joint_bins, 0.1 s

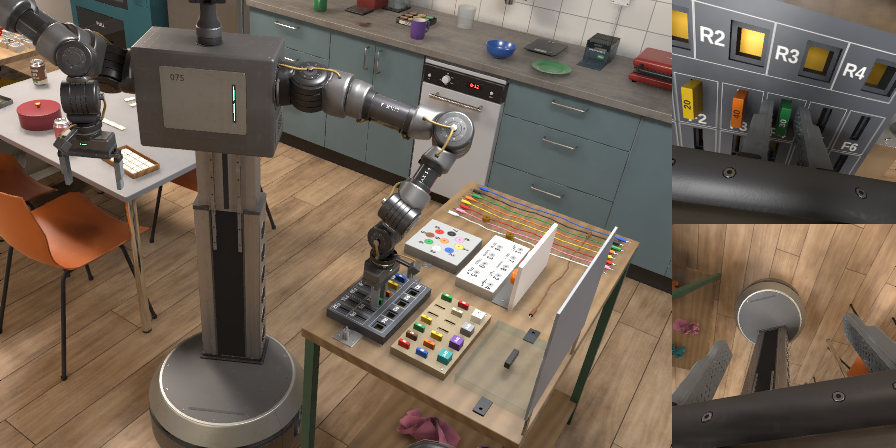R joints 138 26 -125 137 -52 22 -166, 379 -198 355, 0 0 -100, 0 -100 0, 110. L joints 68 77 -115 115 -48 -21 0, 290 486 17, 0 -1 -100, 87 -50 0, 22. Torso joints 895. Base. Camera 1693 431 1169, -83 -4 -55, -9 99 6

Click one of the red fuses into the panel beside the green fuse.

128 127 128 127 128 128 128 255 129 129 129 128 127 129 128 50 128 128 128 128
